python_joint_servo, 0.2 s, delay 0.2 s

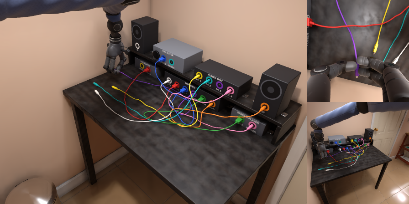R joints 84 54 -109 69 -63 7 -34, 834 -601 66, 3 6 -100, -78 63 1, 0, tips 0 -14 159, 15 5 160, -15 11 160. Torso joints 826. Base. Camera -411 -650 775, 80 -10 -60, -12 -99 1
arm.servo_j([1.462, 0.936, -1.906, 1.199, -1.105, 0.128, -0.591])
arm.gripper.move(0.000)
arm.move_thumb(0.000, -0.014, 0.159)
arm.move_index(0.015, 0.005, 0.160)
arm.move_middle(-0.015, 0.011, 0.160)
torso.move(0.826)
base.move(0.000, 0.000, 0.000)

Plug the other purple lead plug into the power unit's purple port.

arm.servo_j([1.463, 1.074, -1.844, 1.473, -1.122, 0.004, -0.184])
arm.move_thumb(0.000, 0.010, 0.141)
arm.move_index(0.015, -0.016, 0.146)
arm.move_middle(-0.015, -0.009, 0.147)
torso.move(0.827)
base.move(0.000, 0.000, 0.001)
